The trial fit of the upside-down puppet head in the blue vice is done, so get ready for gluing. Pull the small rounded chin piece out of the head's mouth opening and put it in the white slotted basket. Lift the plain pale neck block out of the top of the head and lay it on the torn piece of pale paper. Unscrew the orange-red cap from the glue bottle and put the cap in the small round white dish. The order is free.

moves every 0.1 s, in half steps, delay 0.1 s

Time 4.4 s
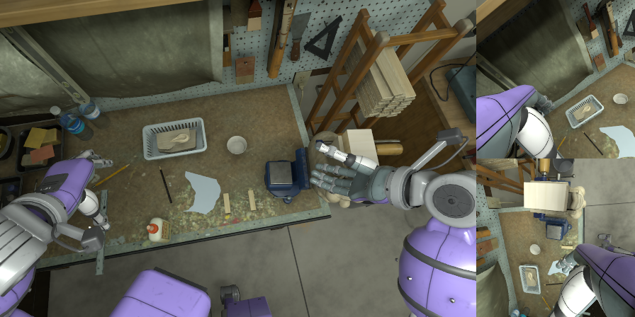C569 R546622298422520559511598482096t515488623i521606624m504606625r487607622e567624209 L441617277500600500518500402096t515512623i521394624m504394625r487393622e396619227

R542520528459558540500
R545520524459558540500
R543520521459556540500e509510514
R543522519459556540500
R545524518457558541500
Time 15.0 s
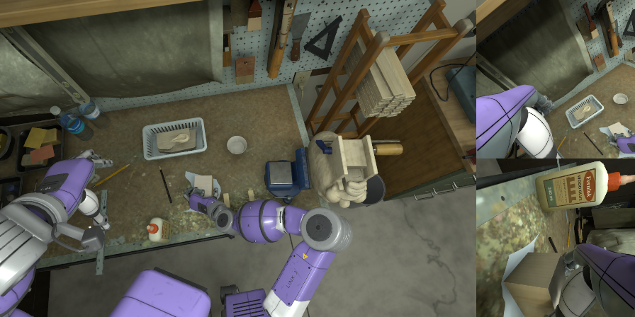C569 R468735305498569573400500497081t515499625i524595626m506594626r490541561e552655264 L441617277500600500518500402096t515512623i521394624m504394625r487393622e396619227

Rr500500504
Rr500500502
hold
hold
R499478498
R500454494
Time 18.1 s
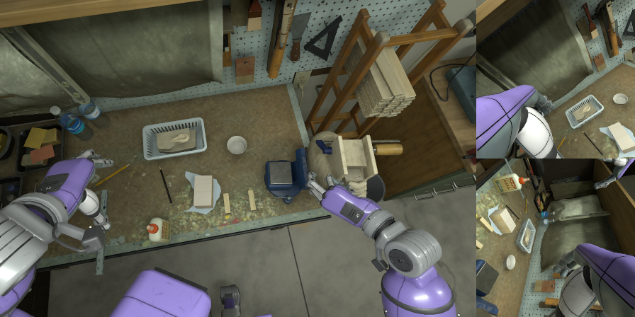C569 R567658290504565576401491513078t515500625i524593626m506593626r490540566e590669194 L441617277500600500518500402096t515512623i521394624m504394625r487393622e396619227

R589498475504474482500
R562500484502482487500
R537502491499490492500
hold
hold
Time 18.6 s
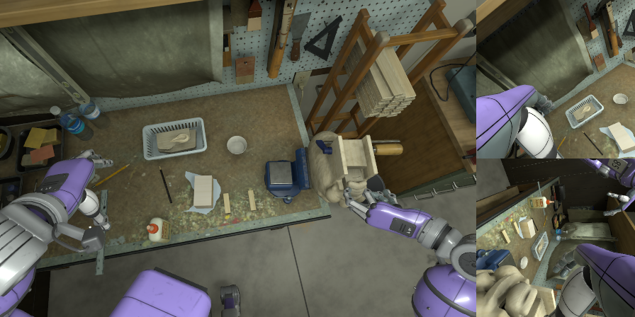C569 R581657286498562578400500497078t515500625i524593626m506593626r490540566e590671198 L441617277500600500518500402096t515512623i521394624m504394625r487393622e396619227

hold
hold
hold
R501518510499502498500t500503500i500497500m500496500
R502536523t500504500i500496500m500495500
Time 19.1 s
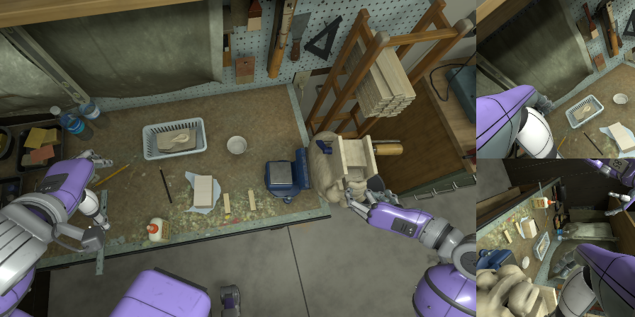C569 R581659286499563578400501498077t515501625i524593626m506592626r490540566e590671198 L441617277500600500518500402096t515512623i521394624m504394625r487393622e396619227

R501546532i500496500
R499550534t500503500i500496500m500495500
R501546532t500504500i500496500m500495500
R500538525i500496500m500495500
R501522515t500504500i500496500m500495500
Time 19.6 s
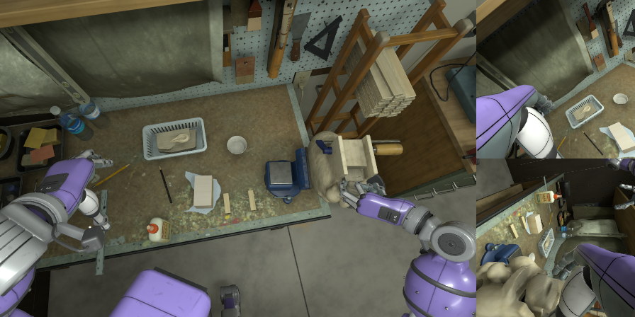C569 R582671295499563578400501498064t515506625i524586626m506584626r490540566e590672199 L441617277500600500518500402096t515512623i521394624m504394625r487393622e396619227

Rt500503500i500496500m500495500
Rt500504500i500496500m500495500
Ri500495500m500494500
Rt500504500i500495500m500494500
Rt500504500i500495500m500494500
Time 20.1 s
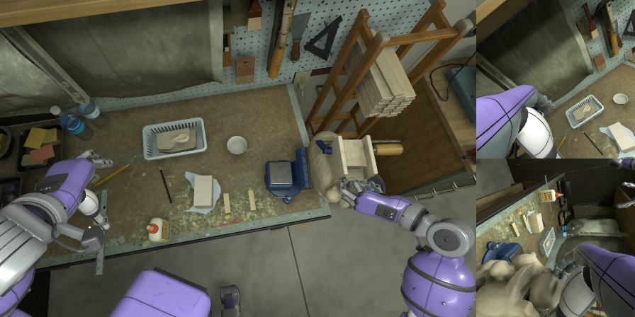C569 R582672295499563578400501498052t515511625i524579626m506576626r490540566e590672199 L441617277500600500518500402096t515512623i521394624m504394625r487393622e396619227

Rt500504500i500495500m500494500
Rt500504500i500494500m500499500
Rt500499500i500494500
Rt500506499i499497499m500496498
Rt501513499i499495499m500492498r500500497
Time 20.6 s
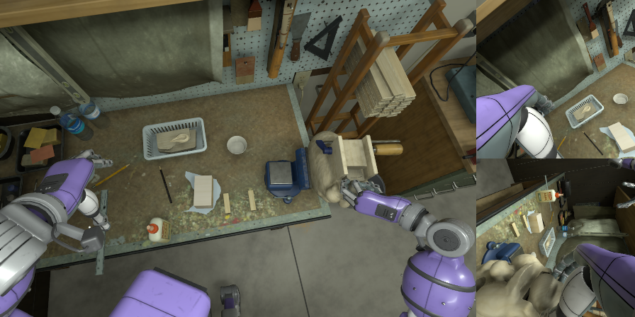C569 R582672295499563578400501498047t515512625i524575626m506574626r490540566e591672199 L441617277500600500518500402096t515512623i521394624m504394625r487393622e396619227

Rt501520497i499493498m500490497
Ri499492499r500500497
Rt501519497i499490498m500490497r500500497
hold
Rr500500497
hold
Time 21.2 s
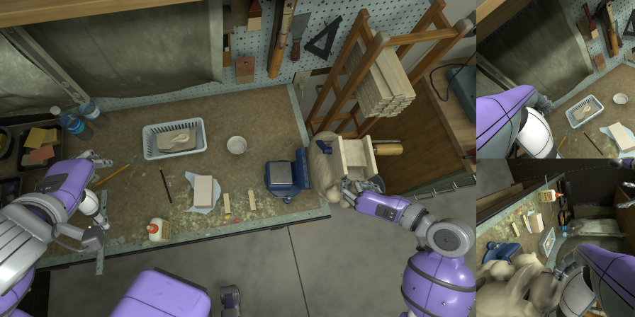C569 R582672295499563578400501498044t515514624i524574625m507573625r490541560e591672199 L441617277500600500518500402096t515512623i521394624m504394625r487393622e396619227

R500492494r500501497
R500482483
R501480466
R500484453r500501498
R502486440
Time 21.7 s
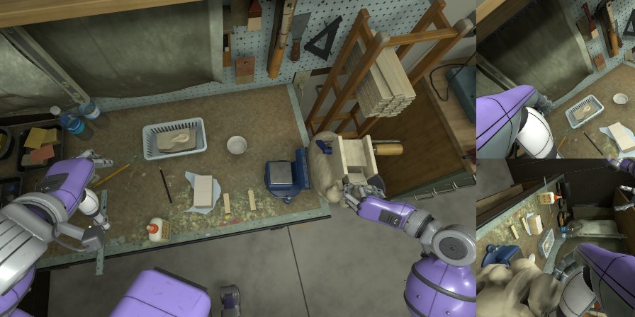C569 R582668287500563578400501499044t515514624i524574625m507573625r490542557e590672194 L441617277500600500518500402096t515512623i521394624m504394625r487393622e396619227

R497486437
R473486448502498499500
R444486467502494499500
R419494499502490499500
R404500528504488499500
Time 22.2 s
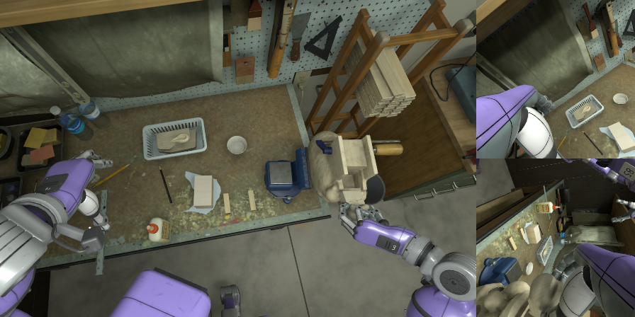C569 R571665279497562578400502495044t515514624i524574625m507573625r490542556e589672185 L441617277500600500518500402096t515512623i521394624m504394625r487393622e396619227

R398504542504486499500
R396504543504486501500
R396502543504488501500
R396502543504488501500
R396504543506488500500
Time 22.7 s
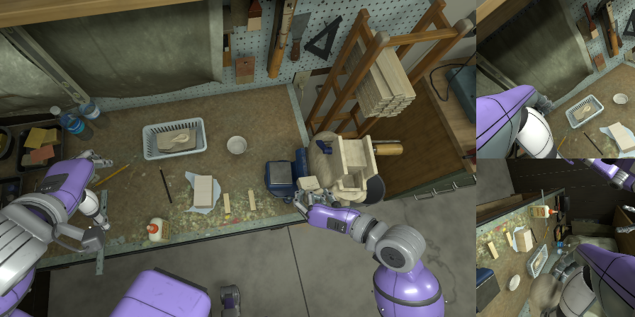C569 R541666291488559580402503483044t515514624i524574625m507573625r490542556e590672199 L441617277500600500518500402096t515512623i521394624m504394625r487393622e396619227

R398504542506488498500
R396502543504486499500
R398502542504488501500
R398504542506488500500
R396502541506488500500
